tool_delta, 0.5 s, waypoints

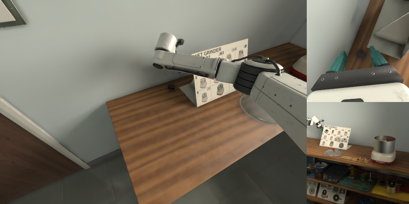R 119 437 642, 30 83 47, 84 1 -55, 70. Base. Camera 1401, 0 75 66, 100 0 0

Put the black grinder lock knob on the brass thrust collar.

R430499606485493522500 B500500500
